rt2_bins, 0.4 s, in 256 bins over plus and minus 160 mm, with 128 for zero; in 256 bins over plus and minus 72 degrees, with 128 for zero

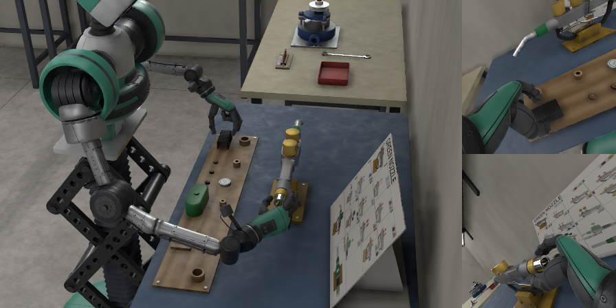R 528 -140 932, 2 100 -5, 95 0 31, 42, tips 15 18 124, 24 75 126, 6 75 125, -10 40 65, -22 40 58. L 267 316 857, 3 -23 -97, -100 -6 -1, 52, tips 15 -13 124, 24 -80 125, 6 -80 125, -10 -40 66, -22 -40 59. Base. Camera 731 -1568 1969, -19 83 -53, 98 21 -3

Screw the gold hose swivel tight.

0 128 128 128 128 121 128 143 128 128 128 128 128 128 128 128 128 128 128 128 128 128 129 128 128 128 128 128 128 117 128 128 128 128 128 128 128 128 128 128 128 128 128 128 128 128 128 128
